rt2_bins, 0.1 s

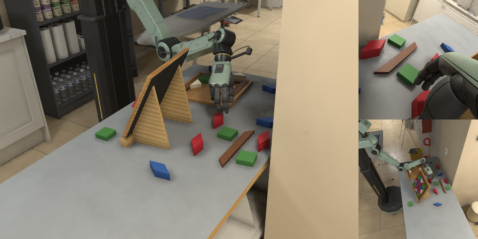R 721 -223 78, 16 2 -99, 15 -99 1, 72, tips 19 10 148, 31 102 150, 8 102 150, -13 48 80. Base. Camera 1323 -1398 755, -51 71 -49, 83 56 -5

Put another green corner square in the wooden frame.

0 137 110 127 129 125 120 94 128 128 128 128 128 128 128 128 128 128 128 128 128 128 128
